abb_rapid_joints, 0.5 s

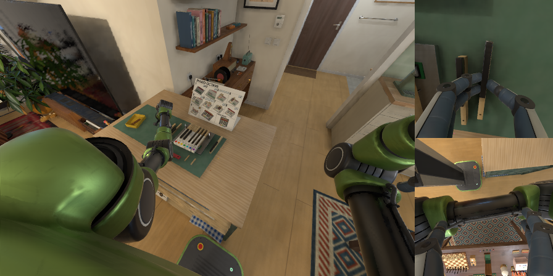R joints -3 76 130 -2 114 1, 270 -206 1447, 0 0 -100, 100 0 0, 126, tips 0 -75 146, 12 74 147, -12 74 147. L joints 38 46 50 -29 -73 -125, 588 673 932, 0 -6 -100, 0 100 -6, 6, tips 0 12 145, 12 -11 147, -12 -11 146. Torso joints 659. Base. Head 30 48. Camera 104 42 1663, 58 33 -75, 50 -87 0
T_ROB_R: MoveAbsJ [-3.0,76.0,130.2,-2.1,114.0,1.4], vmax, fine, tool0;
T_ROB_R: g_MoveTo 126.1;
T_ROB_R: Set_thumb [0.0,-74.8,145.6];
T_ROB_R: Set_index [11.5,73.6,146.7];
T_ROB_R: Set_middle [-11.5,73.6,146.7];
T_ROB_L: MoveAbsJ [38.0,45.8,49.6,-29.2,-72.9,-124.9], vmax, fine, tool0;
T_ROB_L: g_MoveTo 5.9;
T_ROB_L: Set_thumb [0.0,12.2,144.6];
T_ROB_L: Set_index [11.5,-10.6,146.9];
T_ROB_L: Set_middle [-11.5,-11.1,146.2];
Set_torso [659.0];
Set_base [0.0,0.0,0.0];
Set_head [29.9,48.0];

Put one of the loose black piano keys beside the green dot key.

T_ROB_L: MoveAbsJ [38.0,45.9,53.7,-28.7,-76.6,-127.0], vmax, fine, tool0;
T_ROB_L: g_MoveTo 0.0;
T_ROB_L: Set_thumb [0.0,0.2,139.8];
T_ROB_L: Set_index [11.5,-0.3,143.0];
T_ROB_L: Set_middle [-11.5,-2.4,142.9];
Set_base [-0.1,0.1,0.0];
